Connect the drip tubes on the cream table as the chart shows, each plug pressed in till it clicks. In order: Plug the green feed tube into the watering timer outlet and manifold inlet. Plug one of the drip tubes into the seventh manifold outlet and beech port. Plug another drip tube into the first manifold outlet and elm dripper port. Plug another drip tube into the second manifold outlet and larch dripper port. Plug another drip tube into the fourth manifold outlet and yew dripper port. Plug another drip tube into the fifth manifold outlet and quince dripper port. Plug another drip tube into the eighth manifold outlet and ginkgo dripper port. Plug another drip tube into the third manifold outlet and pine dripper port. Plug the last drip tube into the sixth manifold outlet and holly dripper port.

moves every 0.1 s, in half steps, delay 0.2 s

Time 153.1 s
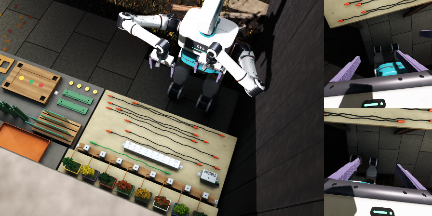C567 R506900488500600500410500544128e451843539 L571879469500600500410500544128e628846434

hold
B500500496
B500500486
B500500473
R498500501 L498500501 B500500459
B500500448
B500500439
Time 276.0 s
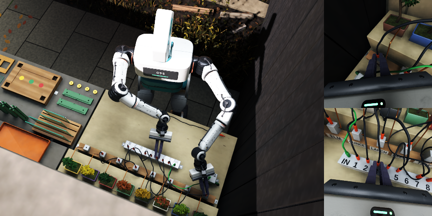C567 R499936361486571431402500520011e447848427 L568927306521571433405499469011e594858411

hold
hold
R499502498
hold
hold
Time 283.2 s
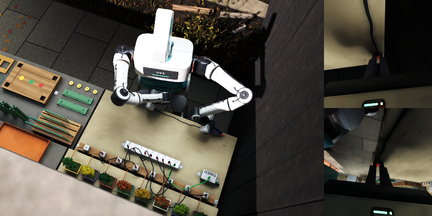C567 R463946455431570519474500403011e449858425 L600946400566571476534499594011e619859427

hold
R502486499499502498500 L494482502497498502500
R504466495495504496500 L484462501496494505500
R503442486485512493500 L468440503492488513500
R497428478479518490500 L456426499486480519500
R486424473475522488500 L446424496484476523500
R479428469475522488500 L439430493484476523500
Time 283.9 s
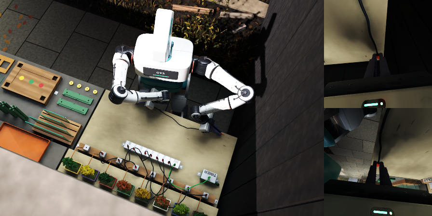C567 R464939454434573518470496405011e445852426 L596938401564574477530505595010e620856429

R472436463475522488500 L434434489483476524500e481462496
R466440458475522488500 L431440487484476526500
R461444457475522488500e422456556 L427444485484476526500
R457448454475522488500 L424448481484476526500
R455452451473522489500 L422452481484476526500
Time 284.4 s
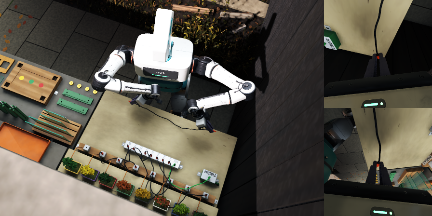C567 R458920444448585511449479416011e423835437 L579919398551583477504524597010e617847429

R453454450473520489500 L419456480484476526500
R452458451473520489500 L419458480483476524500e459470487
R451460449473522489500 L418460479483476524500e458470488
R449464447473522489500 L415464478484476526500e457476486
R448466446475522488500 L414468477484476526500e457478486
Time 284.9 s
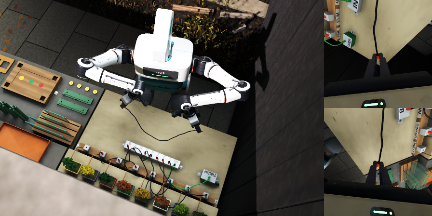C567 R446907431460591499431468435011e402830454 L558906393536589473475537590011e607839425

R447470447475522488500 L412470478484476526500e455480487
R446472445472522488500 L410472479482476527500e450482488
R446474442472520488500 L409476477482476527500e450484488
R446476442473520489500 L411480476484478526500e446486488
R444482444473522489500 L408484476484478526500
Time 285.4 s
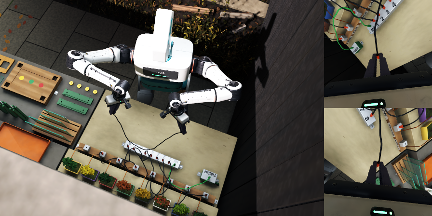C567 R433899418468594486416465458011e388834468 L536898388523592467449540576011e594833421

R443484442472522488500 L408488476481476525500
R443488442472522488500 L407492477481476525500
R442492440472522488500 L405498475482476527500
R444500439472522488500e483524524 L408506476484476526500e433500495
R444506439473522489500 L408514476484478526500e432502496
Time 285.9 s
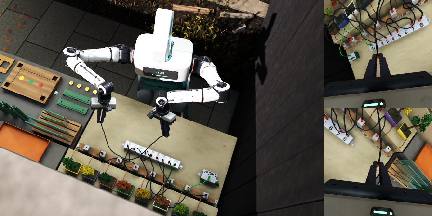C567 R416893401475591466406470487011e380842476 L509893381510588454422535552011e577830418

R445512441472522488500 L409524477482478527500e431510494
R449524443474520486500 L415538478482476527500
R452540448474520486500 L426556480482476527500
R458552453472522488500 L437570482481478525500
R470566463472522488500 L455584487481478525500
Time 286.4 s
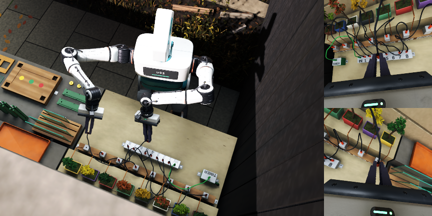C567 R401896384477583450403482514011e376849481 L484898374501582442406521527011e557832416

R480576475475520488500 L470592491483478524500e456546492
R490578485479514490500 L485590496488484518500e466544492
R498572494487510495500 L493580500493490512500e476540493
R502552499493504497500 L498560501497494507500
R502532499 L502538499
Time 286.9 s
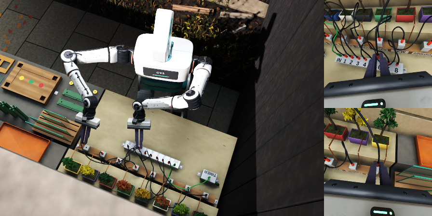C567 R392914375475573436406498534011e373859484 L472921371498571430400503505011e543844414

R501514502 L501518502
hold
hold
hold
hold
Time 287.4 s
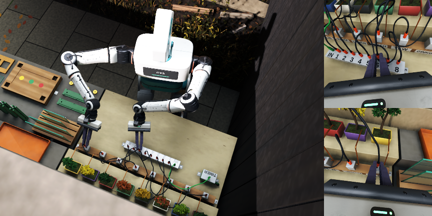C567 R393922375475571434407500536011e372862484 L472930371498570429400500503011e541850413

R501506497 L502504499
R501512497 L503510498
R501514497 L501514497
R500514500 L500514500
R500512500 L498512501
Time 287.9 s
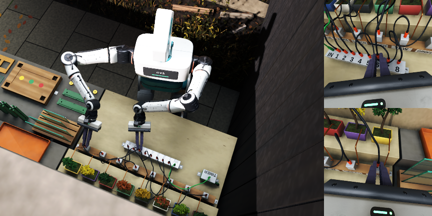C567 R393923375475571435407500536011e372862483 L472931371498570429400500503011e541850413

R500510500 L501510502
R500508500
hold
hold
R501516502 L501514502
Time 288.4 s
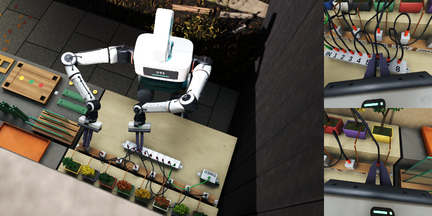C567 R393925375474571434407500536011e372863483 L472933371498570428400499503011e540852412

R501524502 L501524502
R501528502 L501528502
R501530502 L501530502
R501534502e503498491 L503534501
R501536502 L501536502
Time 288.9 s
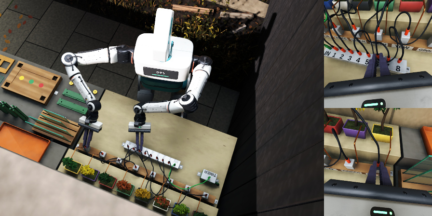C567 R393926375474570433407499536011e372864482 L472934371498569428400499503011e540853412

R502528503 L503532505
R502528506 L502526506
R502520506 L502518506
R502510503 L502510503
R501504502 L503502501
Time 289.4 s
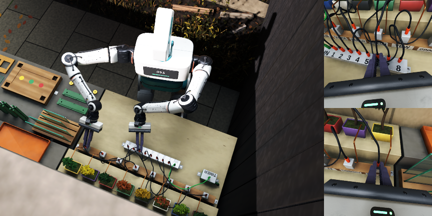C567 R393928375473568432407500536011e372864482 L472936371497568426400499503011e539854412

R500498500 L503496501
R500496500 L503494501e504488502
hold
hold
hold
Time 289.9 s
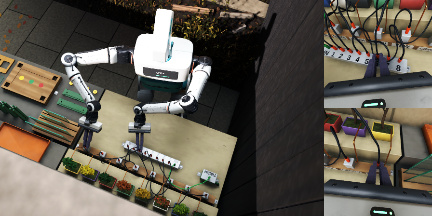C567 R393928375475571435407500536011e372863482 L472936371497571429400499503011e540853412

R501496502500500500510 L503494501497500499510
R501496502500500500508 L503494501497500499509
hold
hold
hold
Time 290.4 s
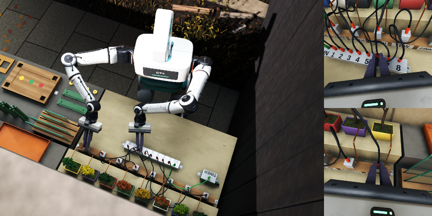C567 R393928375475572435407500536011e372863482 L472936371497570429400499504011e540853412

hold
hold
hold
hold
R500502500
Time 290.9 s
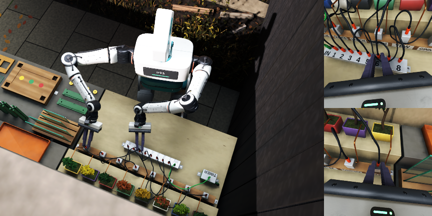C567 R393927375475571435407500536019e372863482 L472935371498570429400500503020e540852412

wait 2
R504490509 L500492510
R509474523 L500480522
R517452542 L502460538
R522438557 L505446550
R527428564 L507440556e503456515
R525426565 L509440559e502454518
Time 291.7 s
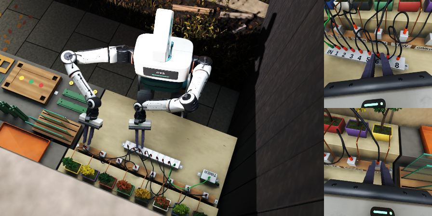C567 R394923379475571435407500536019e371863487 L473932375497570429400500503020e541849413

R524424564 L512438557e507456517
R526422562 L516438555e511460517
R525420561 L518436551e514460517
R525420561 L518434548e515460519
R525420561 L518430548
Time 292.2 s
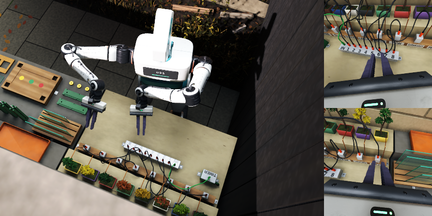C567 R402901397475571434407500536019e370863498 L475913392497570429400499504020e543837417

R525420561 L519430545
R525420561 L518430544
R523422559 L518432544
R522432553e507464503 L516440538
R518444544 L513450530
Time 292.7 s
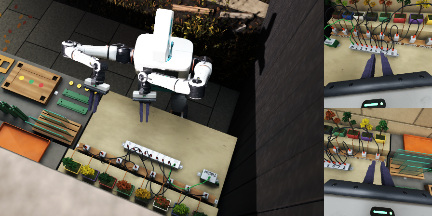C567 R408879414475571434407500536019e371860501 L480895405497570429400499503020e548827422

R511460531 L507466522
R507476517 L503480512
R503488508 L503490505
hold
L500500500
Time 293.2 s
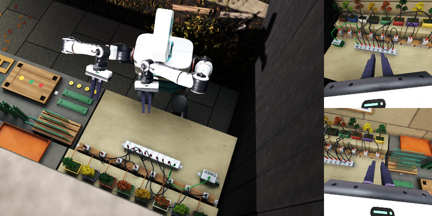C567 R412865425475571435407500536019e372853502 L483883412497570429400500503020e550821426

hold
hold
hold
hold
hold
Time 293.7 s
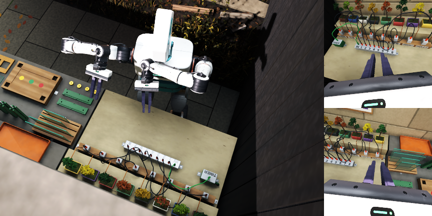C567 R412865425475572435407500536019e372853502 L483882412498570429400500503020e551821426

hold
hold
hold
hold
hold
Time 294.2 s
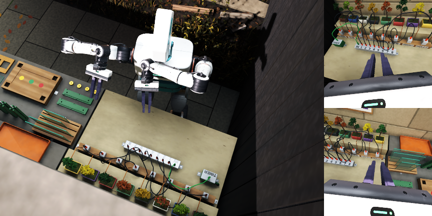C567 R412865425475572435407500536019e372853502 L483882412498570429400500503020e551821426

done
